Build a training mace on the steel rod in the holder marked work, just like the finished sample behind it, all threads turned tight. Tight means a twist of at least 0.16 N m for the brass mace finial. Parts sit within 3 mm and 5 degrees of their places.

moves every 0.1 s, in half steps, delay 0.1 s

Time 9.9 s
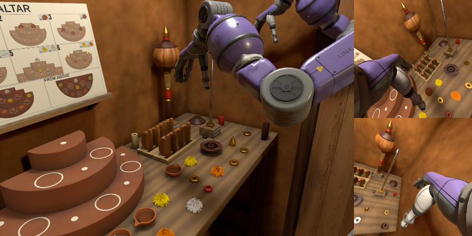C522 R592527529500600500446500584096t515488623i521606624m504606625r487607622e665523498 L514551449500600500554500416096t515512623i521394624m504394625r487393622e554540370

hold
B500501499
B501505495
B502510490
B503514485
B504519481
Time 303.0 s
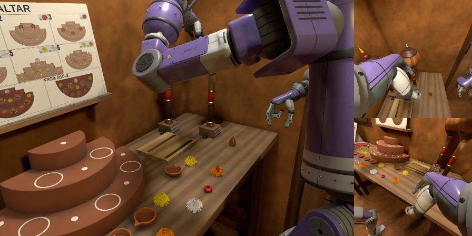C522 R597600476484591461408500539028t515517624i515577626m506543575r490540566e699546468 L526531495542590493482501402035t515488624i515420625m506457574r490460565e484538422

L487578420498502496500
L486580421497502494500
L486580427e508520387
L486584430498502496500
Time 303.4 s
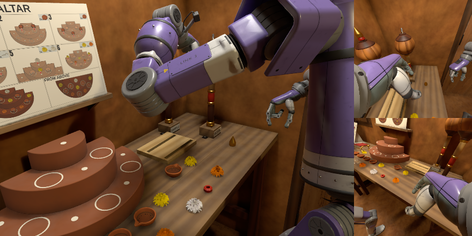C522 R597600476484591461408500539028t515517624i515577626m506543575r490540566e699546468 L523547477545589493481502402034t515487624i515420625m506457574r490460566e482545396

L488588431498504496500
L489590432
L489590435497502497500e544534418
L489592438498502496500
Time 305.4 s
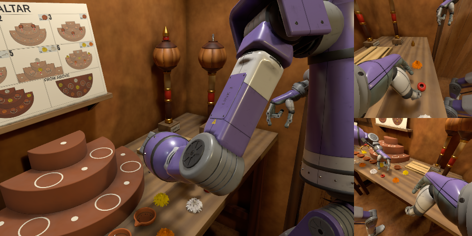C522 R597600476484591461408500539028t515517624i515577626m506543575r490540566e699546468 L518627432552585489476502403034t515487624i515420625m506457574r490460566e515566352

L510516498t500499500i500502500
L520532497t500495500i500505500
L523536496
L520534497t500495500i500505500
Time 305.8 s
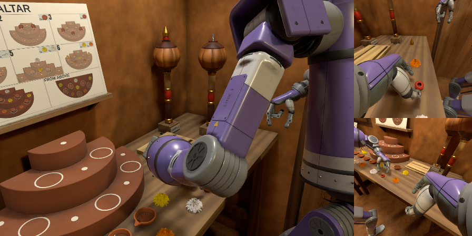C522 R597600476484591461408500539028t515517624i515577626m506543575r490540566e699546468 L521631432552585489476502403030t515485624i515423625m506457574r490460566e517567352

L518532498t500496500
L516526498i500503500r500500499
L510516498t501493499i501508499m500500498r500500497
L503506500t500499500i500501500m500499500r500500499
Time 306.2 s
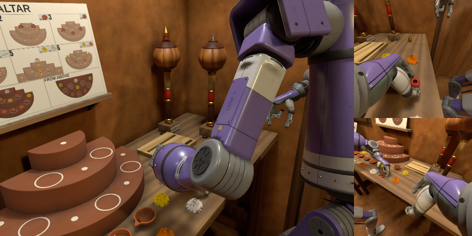C522 R597600476484591461408500539028t515517624i515577626m506543575r490540566e699546468 L524637431552585489476502403023t515480624i515427625m506457574r490460566e520570353

Lm500500501r500500501
hold
Lt499499500i500502500
L500502497t499493500i500508500
L500504497t499497500i500504500
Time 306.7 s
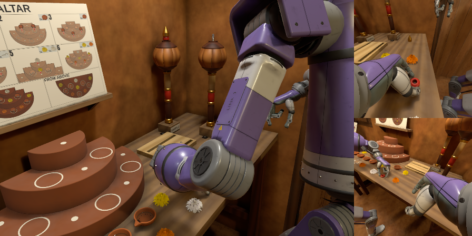C522 R597600476484591461408500539028t515517624i515577626m506543575r490540566e699546468 L524638432552585489476502403021t516478624i515428625m506457574r490460566e520570353

L500504497t499494499i500504499m500500499r500500499
Lt499489498i501508498m500500497r500500497
Lt499486497i501511497
Lm500500497r500500497
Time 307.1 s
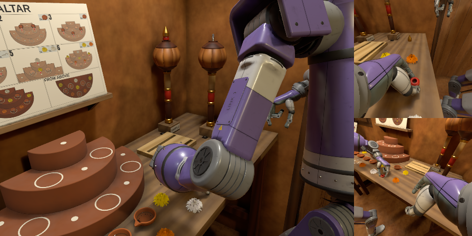C522 R597600476484591461408500539028t515517624i515577626m506543575r490540566e699546468 L524638431552585489476502403014t517475624i515434625m506457573r490460565e520570353

Lm500500497r500500497
Lm500500497
L500498500m500500497r500500497
L501478501m500500497
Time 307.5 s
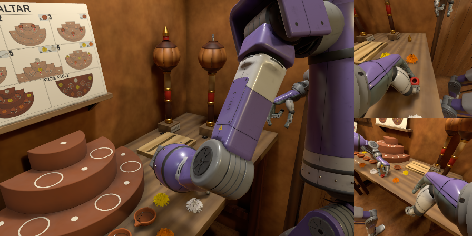C522 R597600476484591461408500539028t515517624i515577626m506543575r490540566e699546468 L524638431552585489476502403013t516473624i515434625m506457568r490460560e520570353

L500452503t499490498i501508498m500500497r500499497
L500420506t501494499i501505499m500500497
L500400511500498500500t501495499i501504499m500499498r500499499
L499394527500494500500r500499500
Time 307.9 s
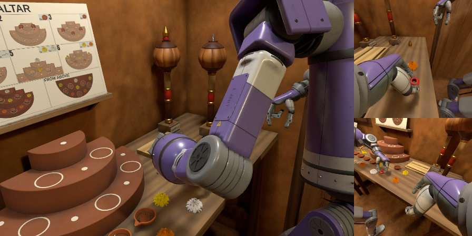C522 R597600476484591461408500539028t515517624i515577626m506543575r490540566e699546468 L524626432552585489476502403013t515473624i515434625m507457565r490459558e518566350

L500394544499490499500t501494499i501506499
L502402557500488497500t501493498i501508498r500499499e472496521
L501404566500486497500t501491498i501509498m500499499e470504532
L501408569501484499500t501490498i501510498
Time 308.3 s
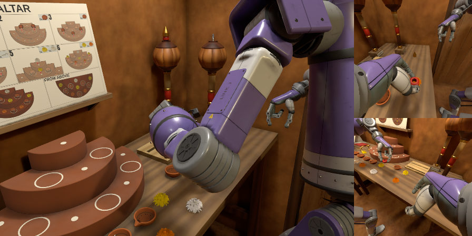C522 R597600476484591461408500539028t515517624i515577626m506543575r490540566e699546468 L524601444553585493485502401014t516473624i515434625m506455564r490457557e511562352

L501410569500484500500t501489497i501511497r500499499
L501408569500486500500m500500499
L501408569501486499500t501489497i502512497
L502408571501484499500
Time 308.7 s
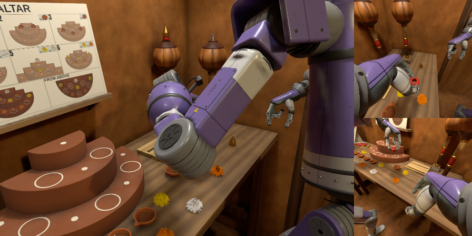C522 R597600476484591461408500539028t515517624i515577626m506543575r490540566e699546468 L525584457553585498494501400013t516473624i515434625m507455563r490457556e503562360

L501408569501484499500t501490498i501510498
L500408571500484500500t501491498i501509498e455484586
L501410569500484500500t501490498i501510497e461482592
L501408569501484499500t501491498i501509497e465478596
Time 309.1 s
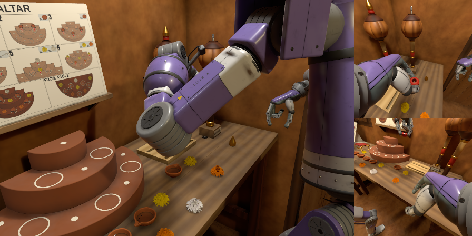C522 R597600476484591461408500539028t515517624i515577626m506543575r490540566e699546468 L525565472553585504506501400014t516473624i515434625m507455563r490457556e493559376

L501408569501484499500t502490498i502510497e469472600
L501410569500484500500t502488497i502511497e479470604
L500408571501484501500t501492499i501507499
L501408569503484500500t500493499i501506499
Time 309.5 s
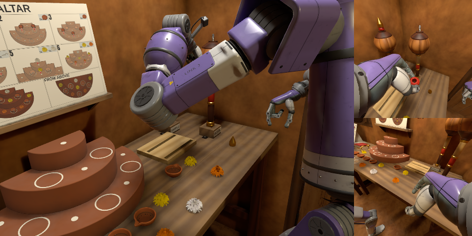C522 R597600476484591461408500539028t515517624i515577626m506543575r490540566e699546468 L525546487552585510517501401014t517473624i515434625m507455563r490457556e486553398

L501408569501484499500t500495499i501505499m500500501
L501406569500484500500m500500502r500501501
L501408569501484501500m500501502r500501502
L502408571501484501500i500505499m500501502r500501502
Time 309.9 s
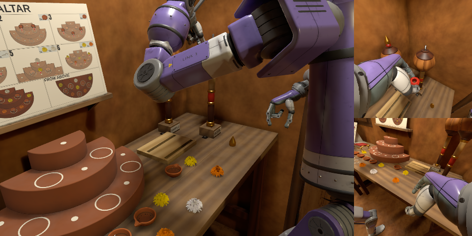C522 R597600476484591461408500539028t515517624i515577626m506543575r490540566e698546468 L525526502551585516528501404014t517473624i516434625m507455564r490457556e486542420

L504418569501486501500t500494499i500506499
L515438577503484500500t501492498i501508498
L528460587503484500500i501509498m500499499r500500499
L540482592500484500500t501490498i502510497m500499498
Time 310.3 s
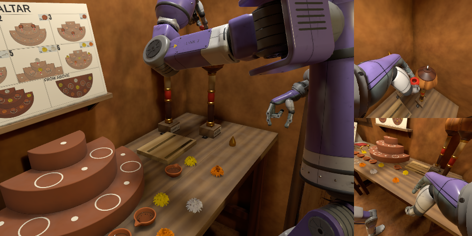C522 R597600476484591461408500539028t515517624i515577626m506543575r490540566e698546468 L528510520548585522540501408013t517473624i515434625m507456565r490458558e494527442

L544496593501484501500t501489498i502511497r500499498
L545506589503486500500i502512497
L544514582503486500500t501488497m500500499
L532528560
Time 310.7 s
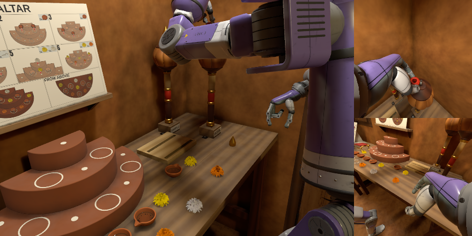C522 R597600476484591461408500539028t515517624i515577626m506543575r490540566e698546468 L537510537546585526548501412013t517473625i516434625m507455563r490457556e502523452

L518534533503494500500
L506528514
Lt500493498i500508498
Lt500496499i500505499m500500501
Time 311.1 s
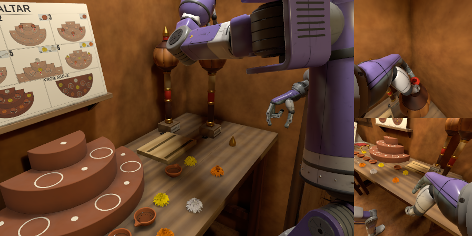C522 R597600476484591461408500539028t515517624i515577626m506543575r490540566e699546468 L540515544545585529551502414013t517473624i516434625m507455563r490457556e508524456

Lm500500502r500501502
Lm500500503
Lr500501502
hold
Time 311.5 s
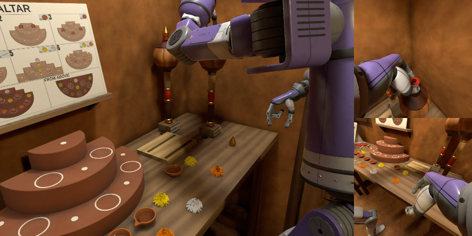C522 R597600476484591461408500539028t515517624i515577626m506543575r490540566e699546468 L540515544545585529552502414014t517473624i515434625m507455565r490458558e507524456

hold
L500502500
L500508497501500496500
L500510497503500494500
L500510497
L500510500
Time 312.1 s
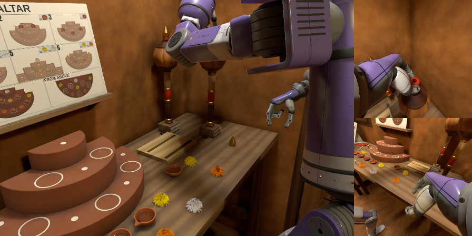C522 R597600476484591461408500539028t515517624i515577626m506543575r490540566e699546468 L540517543547583529552501414014t517473624i515434625m507455566r490458558e507526455

L500512500
L500512500
L500510500
L500510500
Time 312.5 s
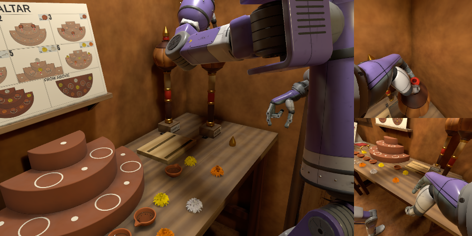C522 R597600476484591461408500539028t515517624i515577626m506543575r490540566e699546468 L540519543547583530552502414014t517473624i515434625m507455566r490458558e507528454

L500510500
L500512500
L500512500
L500510500
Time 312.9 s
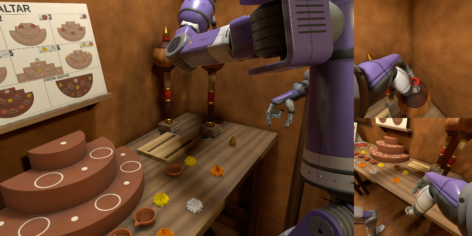C522 R597600476484591461408500539028t515517624i515577626m506543575r490540566e699546468 L540521543547583530552501414014t517473624i515434625m507455566r490458558e506529454

L500510500
L500508500
hold
L500502500
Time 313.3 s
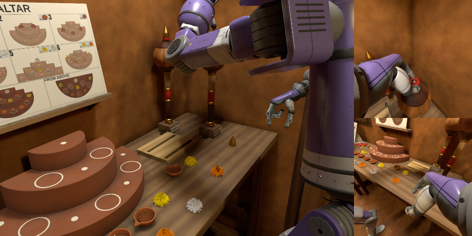C522 R597600476484591461408500539028t515517624i515577626m506543575r490540566e699546468 L540523543547583530552502414014t517473624i515434625m507455566r490458558e506531453

hold
hold
L500502500
L500506500
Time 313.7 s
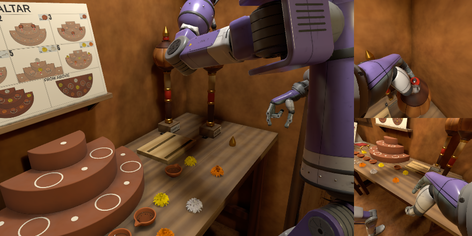C522 R597600476484591461408500539028t515517624i515577626m506543575r490540566e699546468 L540523543547583530552502414014t517473624i515434625m507455566r490458558e506531453

L500508500
hold
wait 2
L500502500t500498499i500503499
Lt499500500i500501500
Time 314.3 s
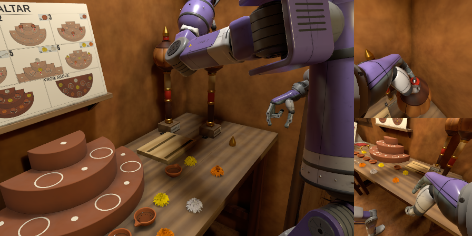C522 R597600476484591461408500539028t515517624i515577626m506543575r490540566e699546468 L540524543547583530552502414014t517473624i515434625m507455566r490458558e506532453

Lt500501500i500499500
Lt500501500i500498500
Lt500502500i500497500
Lt500503500i500497500
